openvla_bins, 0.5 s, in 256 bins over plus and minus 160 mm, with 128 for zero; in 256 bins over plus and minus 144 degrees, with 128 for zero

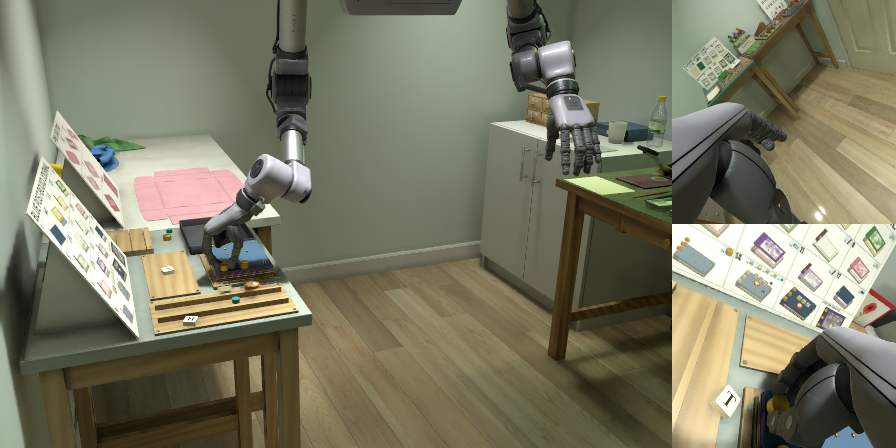R -243 85 1408, 0 95 32, -100 -3 8, 13, tips 15 33 124, 22 61 125, 5 61 124, -12 42 56, -28 39 51. L 466 -129 1347, 0 94 33, -8 -33 94, 96, tips 15 12 123, 26 -105 124, 5 -106 125, -16 -106 122, -40 -102 103. Base. Camera 595, 0 -94 -33

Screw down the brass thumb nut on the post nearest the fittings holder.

127 128 128 128 174 144 1 128 128 128 128 128 128 128 128 128 128 128 128 128 128 128 128 128 128 128 128 128 255 128 128 128 128 128 128 128 128 128 128 128 128 128 128 128 128 128 128
